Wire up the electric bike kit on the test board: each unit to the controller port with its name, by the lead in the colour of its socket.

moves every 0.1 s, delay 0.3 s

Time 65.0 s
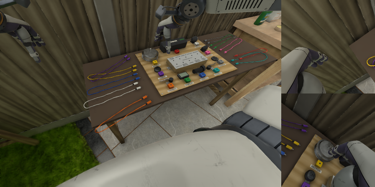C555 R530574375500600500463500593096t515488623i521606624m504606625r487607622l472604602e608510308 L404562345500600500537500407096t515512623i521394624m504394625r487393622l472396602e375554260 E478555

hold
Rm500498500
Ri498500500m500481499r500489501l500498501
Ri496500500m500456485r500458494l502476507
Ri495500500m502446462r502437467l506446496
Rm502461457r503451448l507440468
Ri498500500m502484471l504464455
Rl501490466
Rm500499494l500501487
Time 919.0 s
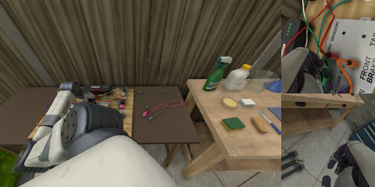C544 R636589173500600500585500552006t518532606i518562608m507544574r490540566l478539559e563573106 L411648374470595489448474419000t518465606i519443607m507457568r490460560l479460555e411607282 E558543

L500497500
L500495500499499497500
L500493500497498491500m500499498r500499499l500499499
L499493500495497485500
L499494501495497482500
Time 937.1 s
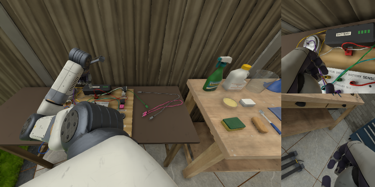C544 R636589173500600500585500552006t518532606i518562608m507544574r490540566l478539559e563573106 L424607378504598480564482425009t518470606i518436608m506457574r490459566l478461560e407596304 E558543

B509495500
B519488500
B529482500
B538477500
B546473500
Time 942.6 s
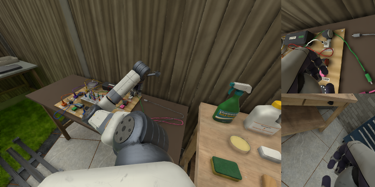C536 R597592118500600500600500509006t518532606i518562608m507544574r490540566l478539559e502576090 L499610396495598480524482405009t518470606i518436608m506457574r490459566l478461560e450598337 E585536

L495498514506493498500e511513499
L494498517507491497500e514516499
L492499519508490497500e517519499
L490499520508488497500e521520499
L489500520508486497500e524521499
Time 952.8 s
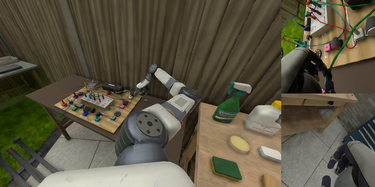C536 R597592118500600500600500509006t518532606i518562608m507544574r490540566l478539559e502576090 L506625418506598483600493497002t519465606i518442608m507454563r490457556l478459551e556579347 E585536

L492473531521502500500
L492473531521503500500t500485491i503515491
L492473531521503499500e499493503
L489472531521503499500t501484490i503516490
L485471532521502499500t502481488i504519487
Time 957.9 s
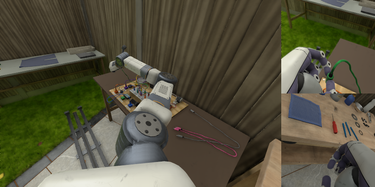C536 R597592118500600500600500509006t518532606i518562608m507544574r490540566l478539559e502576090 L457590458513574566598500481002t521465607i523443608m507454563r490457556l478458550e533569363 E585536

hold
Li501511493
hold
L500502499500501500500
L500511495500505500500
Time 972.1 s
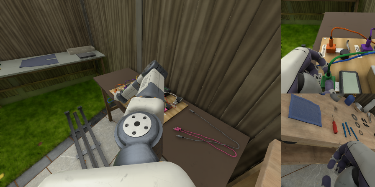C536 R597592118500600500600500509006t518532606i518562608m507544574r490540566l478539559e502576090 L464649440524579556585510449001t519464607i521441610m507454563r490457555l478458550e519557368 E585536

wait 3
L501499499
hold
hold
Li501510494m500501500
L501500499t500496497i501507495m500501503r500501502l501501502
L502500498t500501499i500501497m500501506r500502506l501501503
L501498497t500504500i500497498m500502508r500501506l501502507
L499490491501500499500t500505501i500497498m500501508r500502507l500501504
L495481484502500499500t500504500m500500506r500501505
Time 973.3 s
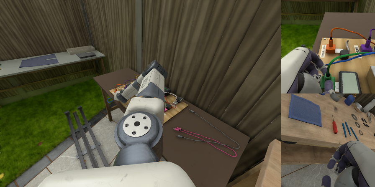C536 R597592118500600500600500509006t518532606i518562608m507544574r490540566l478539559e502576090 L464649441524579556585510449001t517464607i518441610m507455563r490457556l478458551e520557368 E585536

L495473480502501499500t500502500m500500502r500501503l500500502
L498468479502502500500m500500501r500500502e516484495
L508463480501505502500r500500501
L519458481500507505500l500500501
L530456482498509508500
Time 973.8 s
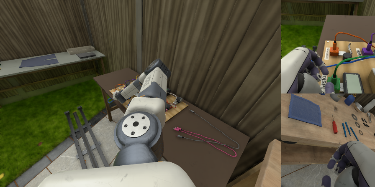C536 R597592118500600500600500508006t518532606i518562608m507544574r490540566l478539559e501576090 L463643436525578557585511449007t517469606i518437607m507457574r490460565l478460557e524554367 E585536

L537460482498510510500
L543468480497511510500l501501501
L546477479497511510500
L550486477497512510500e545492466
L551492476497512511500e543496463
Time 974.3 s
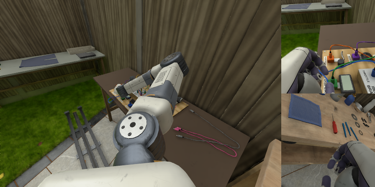C536 R597592118500600500600500508006t518532606i518562608m507544574r490540566l478539559e502576090 L473623426524581553577518439007t517469606i518437607m507457574r490460566l478460559e542545359 E585536

L553494475497511511500e542497458
L552495476497511510500e540499455
L552495476497511510500e536499452
L552495475497511510500e535498447
L552494475497511510500e530496445
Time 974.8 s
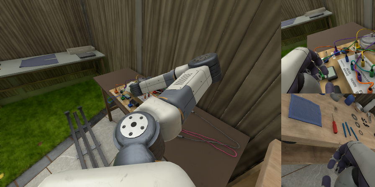C536 R597592118500600500600500509006t518532606i518562608m507544574r490540566l478539559e502576090 L497616414518587545559527424007t517469606i518437607m507457574r490460566l479461560e564541341 E585536

L553495475497512510500e526495443
L553495475497512510500e520494443
L552495475497511510500e515491442
L551495476497511510500e511488443
L549495477497510510500e503480451
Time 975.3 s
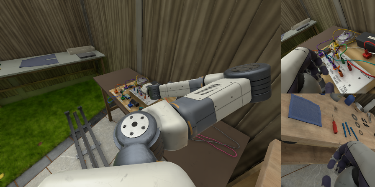C536 R597592118500600500600500509006t518532606i518562608m507544574r490540566l478539559e502576090 L523613401510592538539532413007t517469606i518437607m507457574r490460566l479461560e580540315 E585536

L541495481498508508500e498476464
L530497486498506506500e495478478
L515499493499504503500e497488490
L506500498e498495497
Le500499500
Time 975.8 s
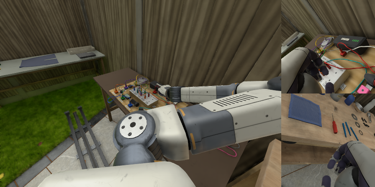C536 R597592118500600500600500509006t518532606i518562608m507544574r490540566l478539559e502576090 L546611389501594533518533407007t517469606i518437607m507457574r490460566l479461560e584533290 E585536

hold
hold
B501498504
B503494517
B507489534
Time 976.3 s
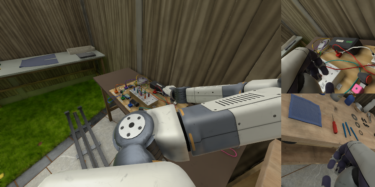C536 R597592118500600500600500509006t518532606i518562608m507544574r490540566l478539559e502576090 L550610387499595533513532406007t517469606i518437607m507457574r490460566l479461560e583530287 E585536

B511484551
B512479562
B512476567
B511477564
B509479559
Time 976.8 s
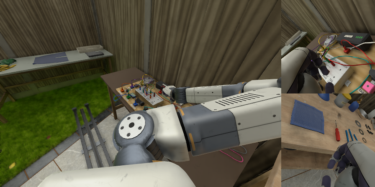C536 R597592118500600500600500508006t518532606i518562608m507544574r490540566l478539559e502576090 L550610387499595532514532406007t517469606i518437607m507457574r490460566l479461560e584530287 E585536

B506484546
B503490528
hold
hold
hold
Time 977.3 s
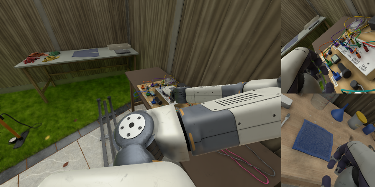C536 R597592118499600500600501509006t518532606i518562608m507544574r490540566l478539559e502576090 L550610387499595533513532406007t517469606i518437607m507457574r490460566l479461560e583530287 E585536

hold
hold
hold
hold
hold
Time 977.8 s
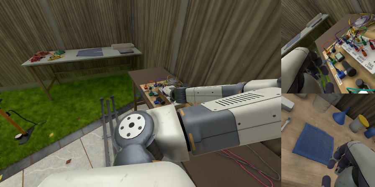C536 R597592118500600500600500509006t518532606i518562608m507544574r490540566l478539559e502576090 L550610387499595533514532406007t517469606i518437607m507457574r490460566l479461560e583530287 E585536

hold
hold
Le502506497
Le505516492
Le507523489
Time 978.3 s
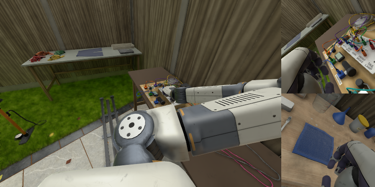C536 R597592118500600500600500509006t518532606i518562608m507544574r490540566l478539559e502576090 L550610387499595533513532406007t517469606i518437607m507457574r490460566l479461560e583530287 E585536

Le507527488
Le506529488
Le505532488
Le504533489
Le503536489
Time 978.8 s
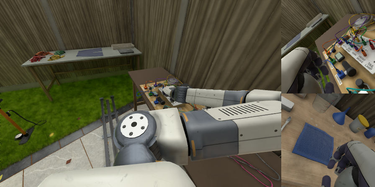C536 R597592118500600500600500509006t518532606i518562608m507544574r490540566l478539559e502576090 L550611387499595532514532406007t517469606i518437607m507457574r490460566l479461560e585538283 E585536

L501500500e502540488
Le500543488
Le497545491
L500500500e495546492
Le492549494
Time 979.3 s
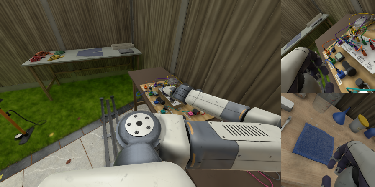C536 R597592118500600500600500509006t518532606i518562608m507544574r490540566l478539559e502576090 L550610387499595532514532406007t517469606i518437607m507457574r490460566l479461560e587554278 E585536

Le489550496
Le486551498
Le483550500
Le480551503
Le477550506
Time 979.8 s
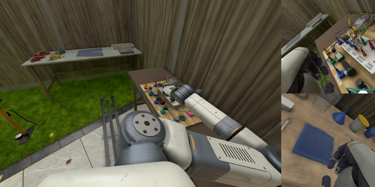C536 R597592118500600500600500509006t518532606i518562608m507544574r490540566l478539559e502576090 L550610387499595532514532406007t517469606i518437607m507457574r490460566l479461560e584578274 E585536

Le473550509
L501500500e470547511
Le467545514
Le464542516
L500500500500501500500e462540520
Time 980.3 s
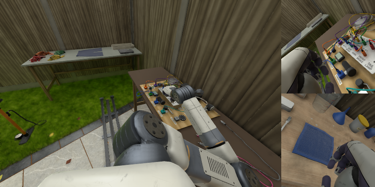C536 R597592118500600500600500509006t518532606i518562608m507544574r490540566l478539559e502576090 L550610387499595533514532406007t517469606i518437607m507457574r490460566l479461560e574602276 E585536

Le460537522
Le457534525
L500500500e455530528
L502503497499502501500t500502500i499498500e464521519
L508507490498505504500e482511501
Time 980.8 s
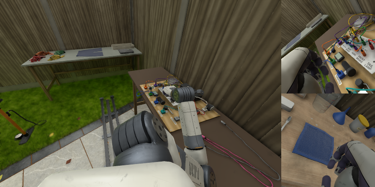C536 R597592118500600500600500509006t518532606i518562608m507544574r490540566l478539559e502576090 L550610387499594533513533406007t517469606i518437607m507457574r490460566l479461560e556623284 E585536

L516511482498508507500i500499500
L522515475497511510500e485508484
L526517471497513512500e472513492
L526517469497514513500e466515501
L528517467496514513500e467513509
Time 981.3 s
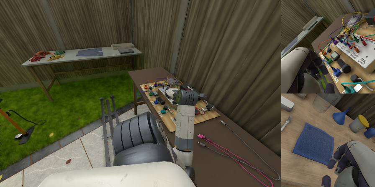C536 R597592118500600500600500509006t518532606i518562608m507544574r490540566l478539559e502576090 L554613382495595531504531405010t517471606i518435608m507457574r490460566l479461560e542632289 E585536

L530515465496514513500e474509511
L532514463496514513500e488503502
L534513462496514513500e499500494
L535513460496514512500e501499500
L535513459496514512500e502499503
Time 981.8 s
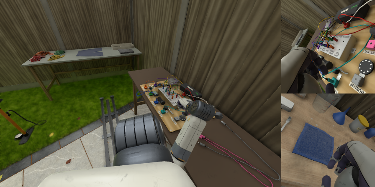C536 R597592118500600500600500509006t518532606i518562608m507544574r490540566l478539559e502576090 L567621366480594529476524406010t517471606i518435608m507457574r490460566l479461560e528638289 E585536

L533515461496513512500
L532519464496512511500
L528524469497511510500e502499493
L522530475497509508500e494502505
L515532482498507506500e490503506
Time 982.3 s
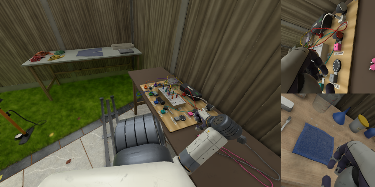C536 R597592118500600500600500509006t518532606i518562608m507544574r490540566l478539559e502576090 L583628347467590529451510413010t517471606i518435608m507457574r490460566l479461560e528638288 E585536

L510529488498505505500
L507520492499504503500
L504510495
hold
L500500500
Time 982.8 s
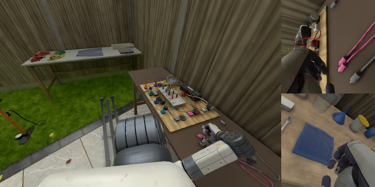C536 R597592118500600500600500509006t518532606i518562608m507544574r490540566l478539559e502576090 L592642336460586531440500420010t517471606i518435608m507457574r490460566l479461560e526639287 E585536

hold
hold
hold
L500505500502499504500
L501512499506499508500
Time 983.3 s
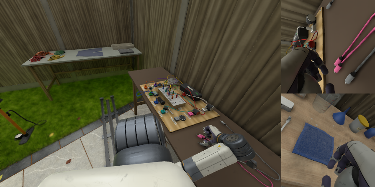C536 R597592118500600500600500509006t518532606i518562608m507544574r490540566l478539559e502576090 L593644336460586531439500421010t517471606i518435608m507457574r490460566l479461560e525639286 E585536

L501519499509498513500
L501522499510498515500
L501523499510498514500
L500522499509499512500
L500521499506499507500
L500518500502499503500
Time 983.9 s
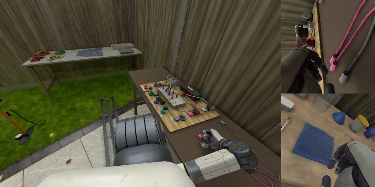C536 R597592118500600500600500509006t518532606i518562608m507544574r490540566l478539559e502576090 L592649336447575539441499420010t517471606i518435608m507457574r490460566l479461560e526639287 E585536

L500511500
L500505500500500500500
hold
hold
Lt501496501i500504501
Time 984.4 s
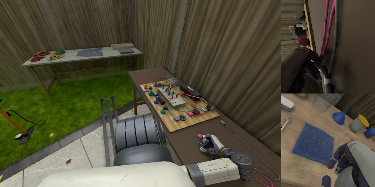C536 R597592118500600500600500509006t518532606i518562608m507544574r490540566l478539559e502576090 L592658336438565544442500418009t517471606i518436607m507457574r490460566l479461560e527638287 E585536

hold
Lt501496500i501505500
Lt501497500i501506500
hold
Li501505500
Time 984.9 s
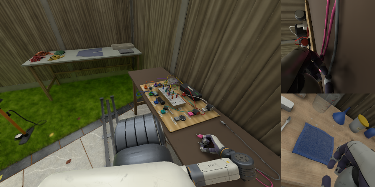C536 R597592118500600500600500509006t518532606i518562608m507544574r490540566l478539559e502576090 L592658336439565544442501419006t517468607i518437608m507457574r490460566l479461560e527638287 E585536

Lt501503500i501506500
Lt501497498i501506497r500500499
Lt502485491i503516490m500500497r500500497l500500498
Lt504474483i506522482
L499503499t504473481i506525480m500500497r500500497l501500497
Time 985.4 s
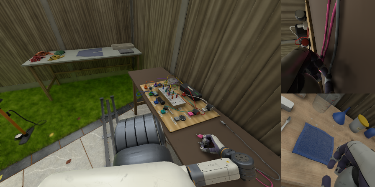C536 R597592118500600500600500509006t518532606i518562608m507544574r490540566l478539559e502576090 L593657336439565544442501419003t517467606i518441609m507457574r490460566l479461560e527638287 E585536

L499500499t504472480i506526480m500500497r500500497
L499496499i506526479m500500497r500500497l501499497
L499490500t505472479m500500497r500500497
L500485500t504476482i506524481m500500497r500500497l500500498
L500482500t503480485i505521485m500500497r500499497l500500498
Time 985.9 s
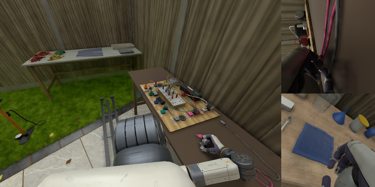C536 R597592118500600500600500509006t518532606i518562608m507544574r490540566l478539559e502576090 L592657336438565544442500419001t517465606i518441608m507457569r490460562l479461556e527638287 E585536

L500482500t501483489i503517489m500500497l500500498
L500487500t500487492i503514492m500500497r500499497l500499498
Ll500499498
L500499500m500499498r499499499
hold
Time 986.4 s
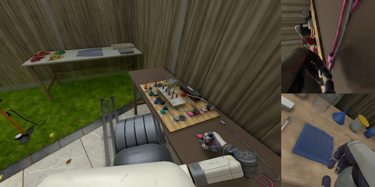C536 R597592118500600500600500509006t518532606i518562608m507544574r490540566l478539559e502576090 L592650336438565544442500419001t518465607i519442608m507457565r490459558l479460552e528638288 E585536

hold
L499486504499498496500m500499500r500498499l500499500
L498471508499495491500
L497456512499493486500e511496508
L497450514499491483500
L496451518499490482500
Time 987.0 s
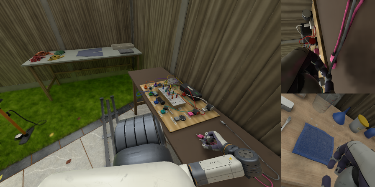C536 R597592118500600500600500509006t518532606i518562608m507544574r490540566l478539559e502576090 L592648336439566543443500418002t518465607i518442608m507455562r490458556l478459551e529638288 E585536

L495459522499490482500
L494469526499490482500t501485490i503515490
L493475530499490481500t501486491i503514491
L493482532500490482500
L493486534500491482500t501487492
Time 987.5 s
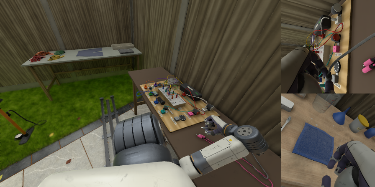C536 R597592118500600500600500509006t518532606i518562608m507544574r490540566l478539559e502576090 L591626343454582534457513411002t518465607i518442608m507455562r490457555l478458551e536635291 E585536

L492491536499490482500
L492493538499490481500e500498512
L492496538500490481500
L491498539500490481500
L491500538499491482500t502485491i503515491
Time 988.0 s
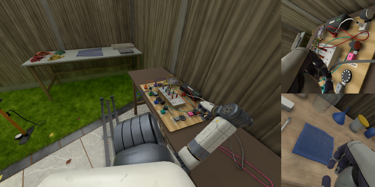C536 R597592118500600500600500509006t518532606i518562608m507544574r490540566l478539559e502576090 L588618359477594526478521405002t518465606i519442608m507455562r490457555l478458551e539633296 E585536

L491501539499490482500t501486492i502514492e499498511
L492502539500490481500t502483490i504516490e491500519
L492504539500490481500t501487492i502514492e482501526
L491505539499491482500t502487492e481501526
L491506539499490481500i503514491e488500517
